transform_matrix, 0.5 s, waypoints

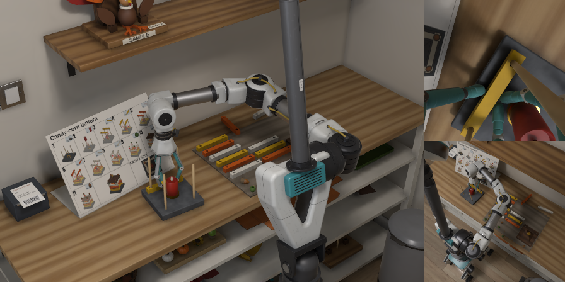R 517 205 40, -1 1 -100, -100 0 1, 20, tips 0 -22 198, 7 11 196, -8 11 196. Base. Camera -1100 1053 1482, 69 -45 -57, -54 -84 0
matrix: -0.003 -1.000 -0.005 0.517 -1.000 0.003 0.009 0.205 -0.009 0.005 -1.000 0.040; gripper: 0.020; thumb: 0.000 -0.022 0.198; index: 0.007 0.011 0.196; middle: -0.008 0.011 0.196
base: 0.000 0.000 0.000

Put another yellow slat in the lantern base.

matrix: -0.003 -1.000 -0.005 0.517 -1.000 0.003 0.009 0.205 -0.009 0.005 -1.000 0.041; gripper: 0.033; thumb: 0.000 -0.023 0.199; index: 0.020 0.012 0.199; middle: -0.020 0.012 0.199
